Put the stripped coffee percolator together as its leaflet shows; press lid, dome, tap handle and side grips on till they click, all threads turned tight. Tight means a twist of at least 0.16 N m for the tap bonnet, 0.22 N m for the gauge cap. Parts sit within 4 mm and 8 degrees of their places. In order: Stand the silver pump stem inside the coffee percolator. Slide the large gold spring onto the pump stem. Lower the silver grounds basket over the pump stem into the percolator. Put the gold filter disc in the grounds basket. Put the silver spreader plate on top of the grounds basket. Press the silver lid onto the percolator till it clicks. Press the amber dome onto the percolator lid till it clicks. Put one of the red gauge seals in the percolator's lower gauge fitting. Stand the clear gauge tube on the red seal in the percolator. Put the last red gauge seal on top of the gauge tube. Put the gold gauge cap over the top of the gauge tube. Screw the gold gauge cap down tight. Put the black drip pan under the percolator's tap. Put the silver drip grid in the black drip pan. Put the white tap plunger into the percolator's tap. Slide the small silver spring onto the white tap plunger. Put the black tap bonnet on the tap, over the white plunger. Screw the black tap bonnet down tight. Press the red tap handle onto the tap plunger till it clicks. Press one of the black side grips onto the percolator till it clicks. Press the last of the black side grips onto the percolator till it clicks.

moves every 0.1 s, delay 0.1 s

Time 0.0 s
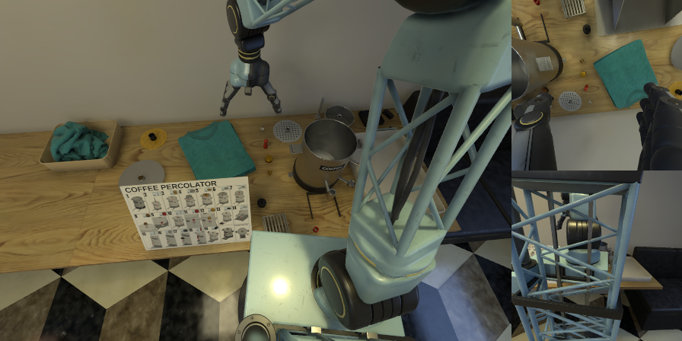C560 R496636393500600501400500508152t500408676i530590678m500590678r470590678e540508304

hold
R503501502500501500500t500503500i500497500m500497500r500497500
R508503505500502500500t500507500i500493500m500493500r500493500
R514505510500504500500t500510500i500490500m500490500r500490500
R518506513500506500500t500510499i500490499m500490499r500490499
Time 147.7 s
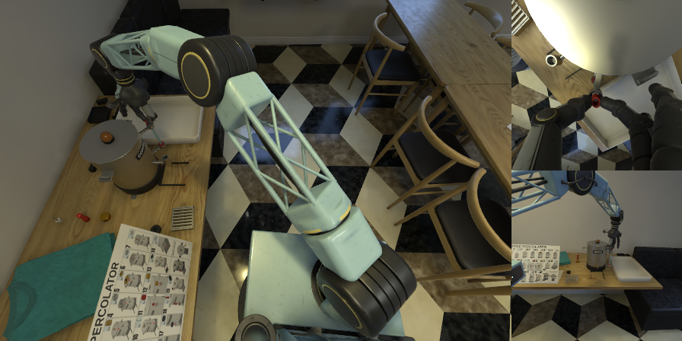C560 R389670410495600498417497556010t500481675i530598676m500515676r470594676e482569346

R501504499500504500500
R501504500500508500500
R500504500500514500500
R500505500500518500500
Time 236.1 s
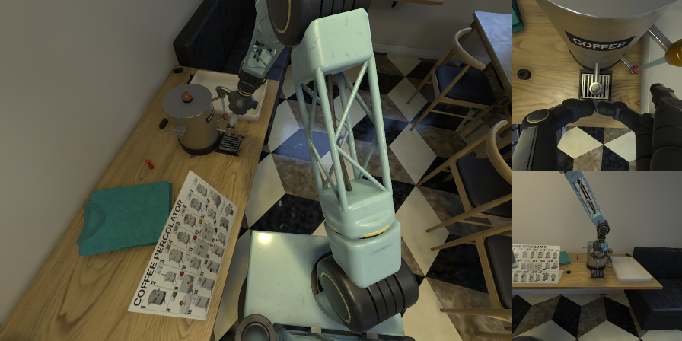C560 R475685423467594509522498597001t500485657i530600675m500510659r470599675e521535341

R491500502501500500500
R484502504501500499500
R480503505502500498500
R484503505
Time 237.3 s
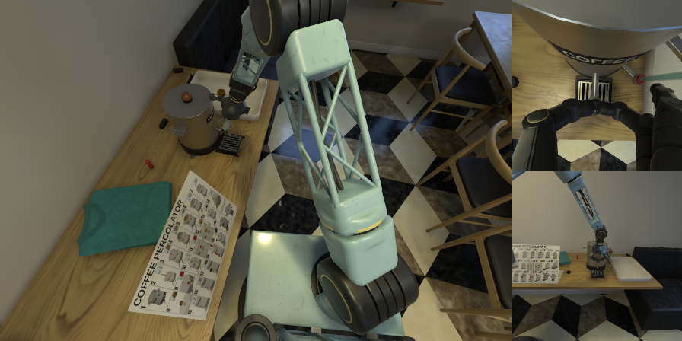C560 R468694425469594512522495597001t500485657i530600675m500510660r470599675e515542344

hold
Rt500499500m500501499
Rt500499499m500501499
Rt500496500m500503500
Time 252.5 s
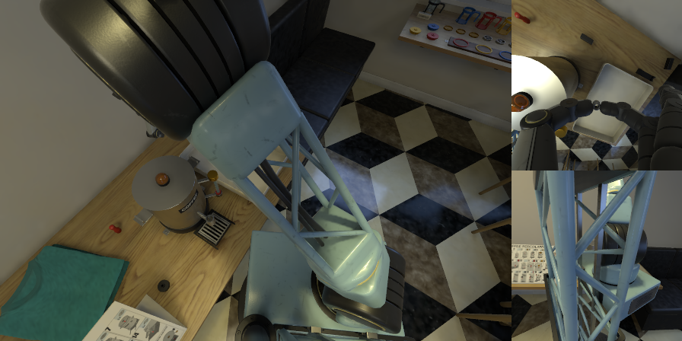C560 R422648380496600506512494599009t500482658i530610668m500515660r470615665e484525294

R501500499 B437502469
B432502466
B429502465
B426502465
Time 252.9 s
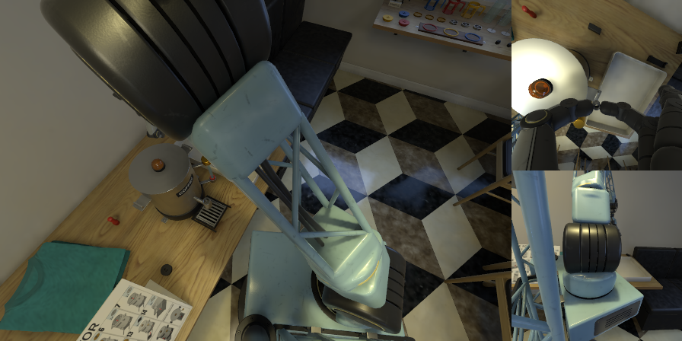C560 R422648380496600506512494599009t500482658i530610668m500515660r470615665e484525295

B424503463
R501500501 B423503462
B424503463
B426502465
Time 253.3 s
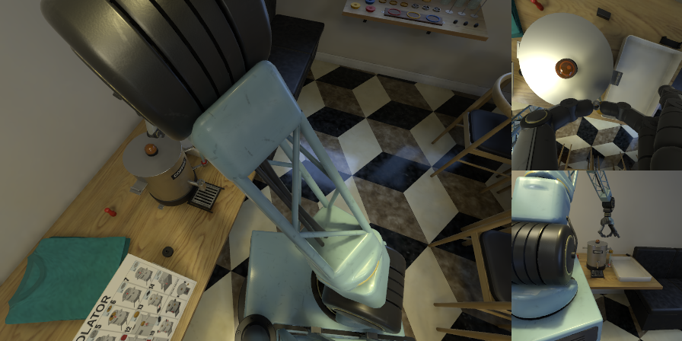C560 R422648380496600506512494599009t500482658i530610668m500515660r470615665e484525296

B429502466
B432502466
B436502468
B441502471
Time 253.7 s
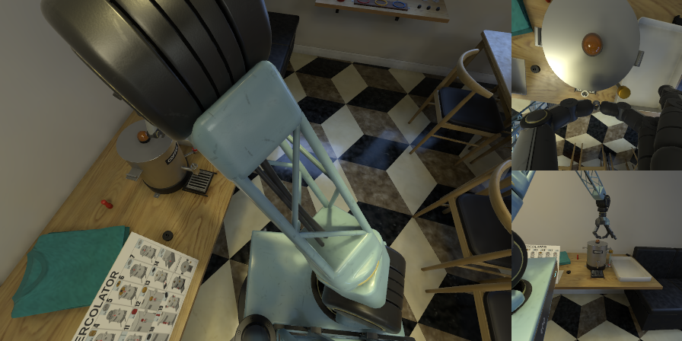C560 R422648380496600507512494599009t500482658i530610668m500515660r470615665e484525295

B447502474
B454501478
R500500500 B462501483
R498500499 B470501486
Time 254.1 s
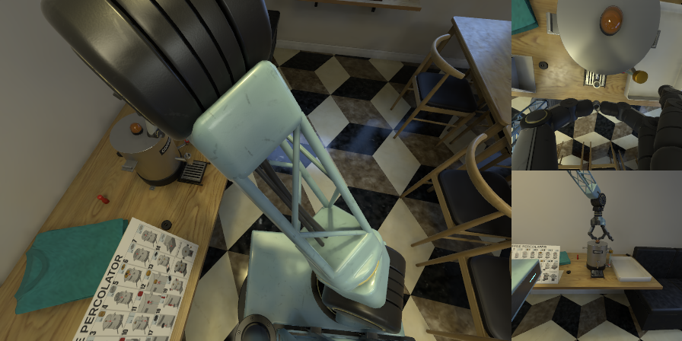C560 R422648380496600507512494599009t500482658i530610668m500515660r470615665e485525295

B478501489
B487500494
hold
hold
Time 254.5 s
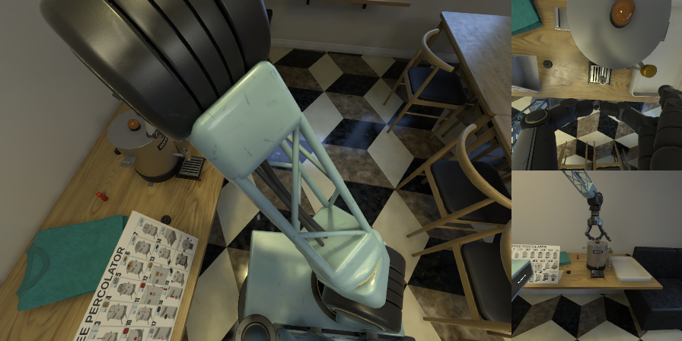C560 R421647380496600507512494599009t500482658i530610668m500515660r470615665e485525293

hold
hold
hold
hold
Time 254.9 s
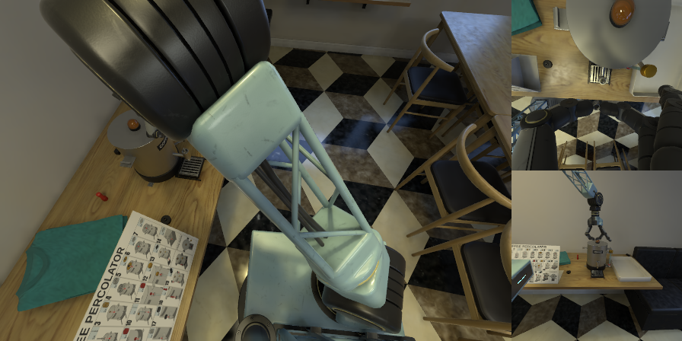C560 R422648380496600507512494599009t500482658i530610668m500515660r470615665e485525293

R502511502500504501500 B500500500
R504524504500510501500
R506537506501518502500
R507542507501524504500
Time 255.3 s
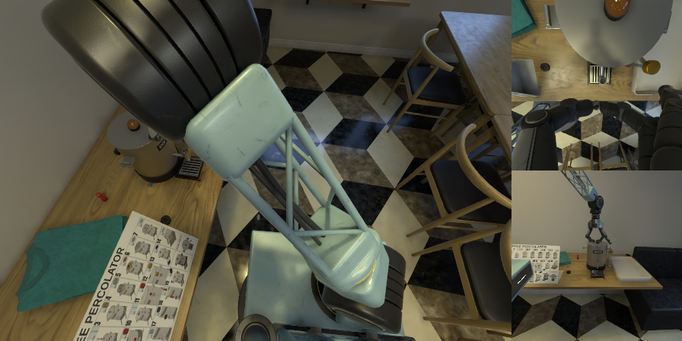C560 R422652381496600507518494598009t500482658i530610668m500515660r470615665e483527294

R508545506502528505500
R509545507503529504500
R507546507503528503500
R507545507503526503500e475523501
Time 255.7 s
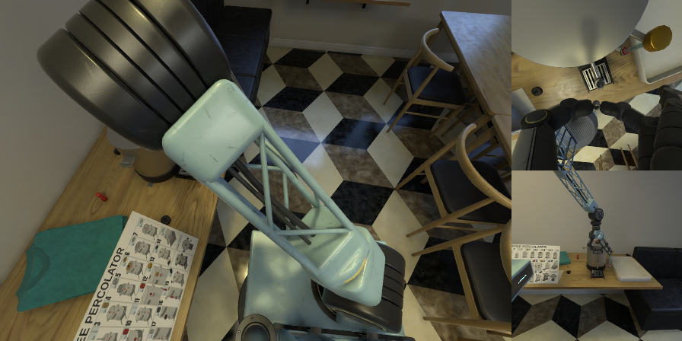C560 R425672384494599511557494582009t500482658i530610668m500515660r470615665e476533296

R506540506503519503500i500498501m500496498
R504531503502511502500i500497501r500499500
R502517501i500497502
R501506500501501500500m500497498
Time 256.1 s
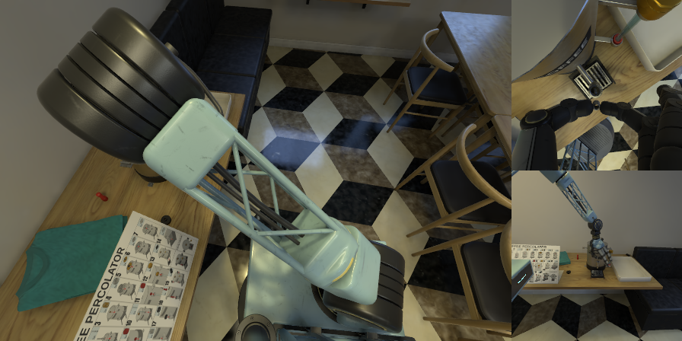C560 R427686386494599515575494566009t500482658i530608669m500515660r470614666e468541297

Ri500501500m500497499r500504497
R500499499i500502499r500507495
R500500501i500502498
R495499504i500502498
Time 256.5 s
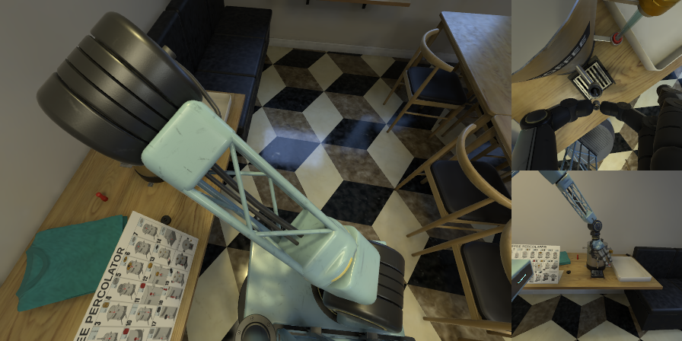C560 R427688386494599516575494566009t500482658i530608670m500515660r470612668e467542297

R491499506
R492503505
R497509503
R500511501
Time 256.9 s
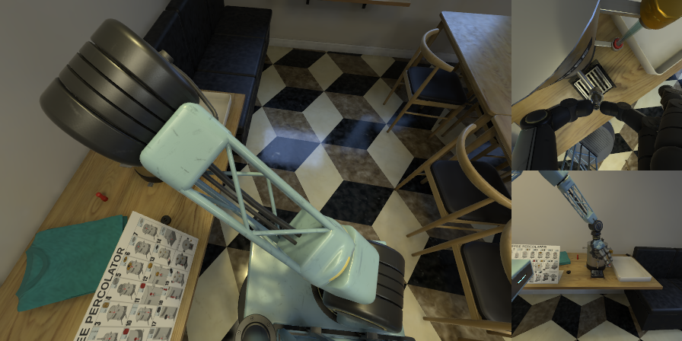C560 R425689388494599516575494566009t500482658i530610668m500515660r470615665e466544298

R500510500t500501500m500498499
R500506500m500499500
Rt500499500m500501500r500501500
hold
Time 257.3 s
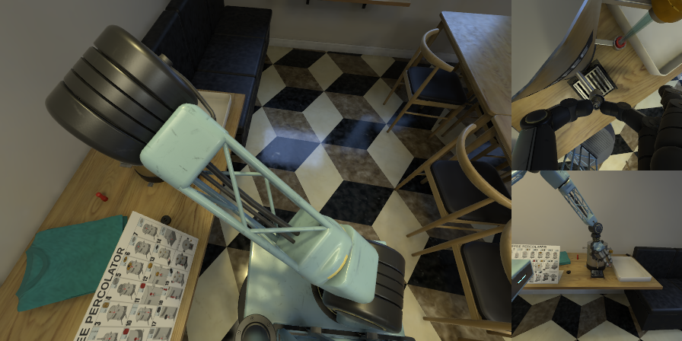C560 R425692388494599516575494566009t500482658i530610668m500515660r470615665e465546300

Rt500499500m500501500
Rt500498500m500501500r500500501
Rt500496500m500503500r500498502
Rr500499501
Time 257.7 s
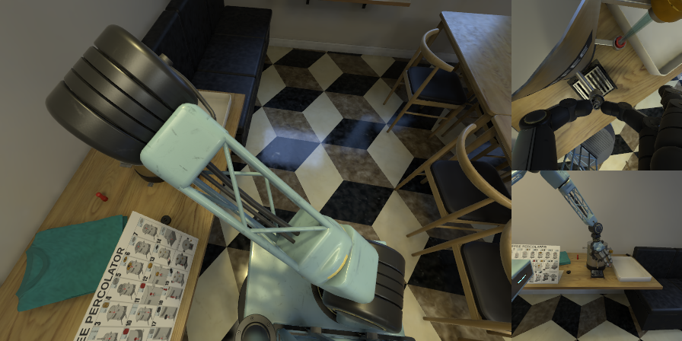C560 R425692388494599516575494566013t500481658i530610668m500517660r470616665e465546300

Rt500498500i500506496m500503500r500504497
Ri500510493r500507494
Ri500511492
Ri500509493r500505496
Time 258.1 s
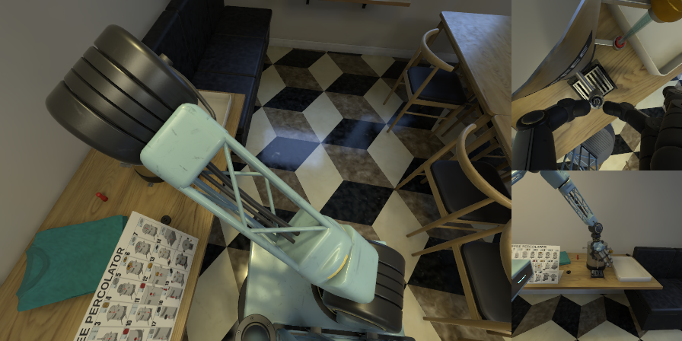C560 R425692388494599516575494566018t500478658i530617663m500520660r470617664e465546300

Rr500505496
Ri500504497
Rr500505495
Rt500499500
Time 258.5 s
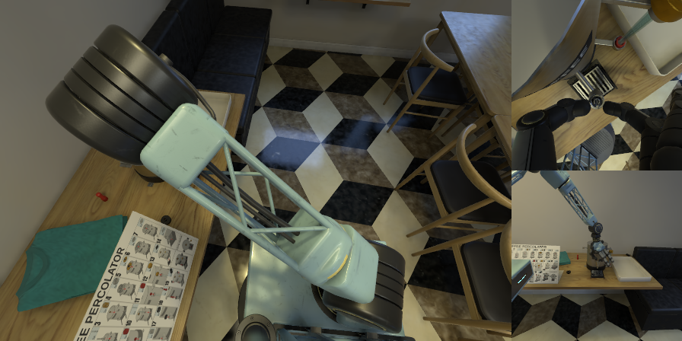C560 R425692388494599516575494566019t500478658i530625657m500520660r470621660e465546300

Rt500492508m500508507r500503497
Rt500473518m500530518r500505496
Rt500447520m500548519
Rt500443512m500555510r500504496
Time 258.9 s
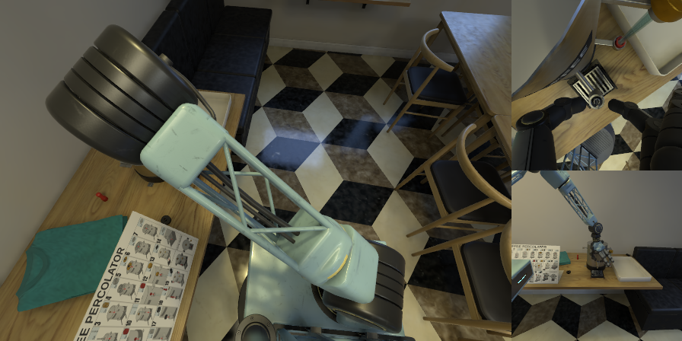C560 R425692388494599516575494566050t500464670i530625657m500538674r470623659e465546300

Rt500453501m500539501r500501499
Rt500473496m500525497
hold
hold
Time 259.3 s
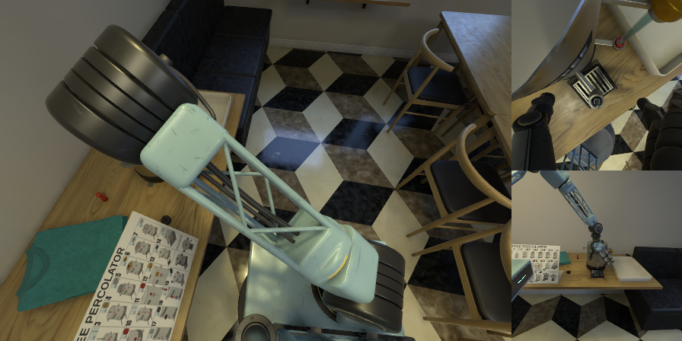C560 R425692388494599516575494566152t500410677i530625657m500587679r470625657e465546300

R503491497
R507483493t500501500m500498500
R514480486500498500500t500504500m500494500
R520485481500494500500t500508500m500491500
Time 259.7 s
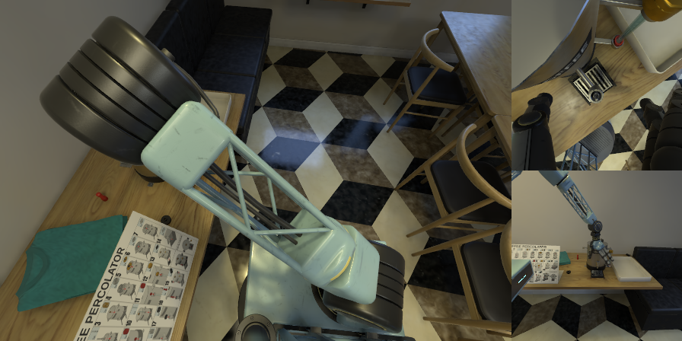C560 R426689387494599516575494566152t500408676i530625657m500590678r470625657e466543298

R524491478500491501500t500510500m500490500
R528494479500489501500t500510500m500490500
R529495479499488501500t500509500m500490500
R528496480499487501500t500507500m500490500
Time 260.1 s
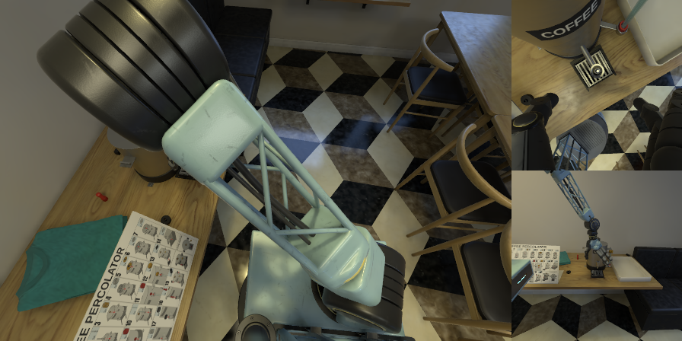C560 R435685379491598516567494574135t500419677i530625657m500578678r470625657e476533296

R526497479500485501500t500506499m500489500
R524498479500484501500t500506499m500489500
R520500478499482501500t500507499m500489500
R515502478499481501500t500508500m500489500
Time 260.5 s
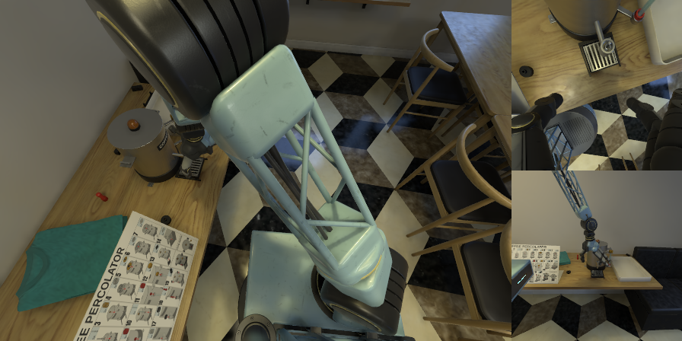C560 R445683371487598514551495586114t500427676i530625657m500565678r470625657e488525298

R508504479499480501500t500508500m500488500
R502506478499480501500t500509500m500488500
R495508480499480501500t500509500m500488500
R490511480499480502500t500509500m500489500
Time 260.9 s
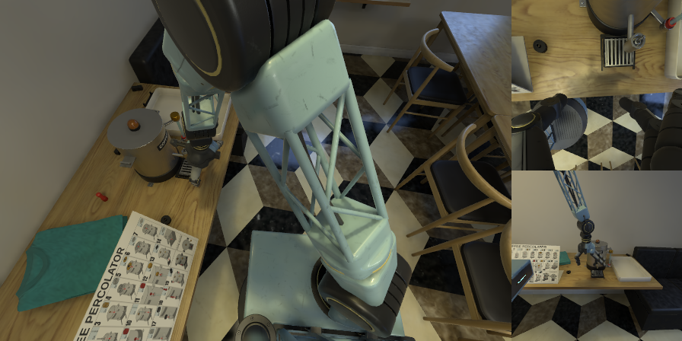C560 R449685361482598509521495598089t500437676i530625657m500549678r470625657e498521303

R485512481499481502500t500509500m500489500
R482512483498482502500t500509500m500495500
R480512483498483501500t500509500m500495500
R479512484499483501500t500510500e492511511
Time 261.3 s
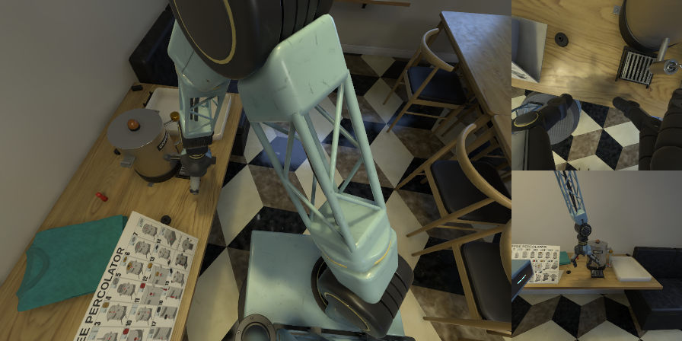C560 R442690353479598502495497600069t500446676i530625657m500539678r470625657e499523309

R479513483499483501500t500511500e491512511
R479513484499483502500t500512500e491512513
R479513484499483502500t500502500i500499501m500495499r500498502e491513513
R479513484499483501500t500501500i500500499m500499500r500499500e490513512
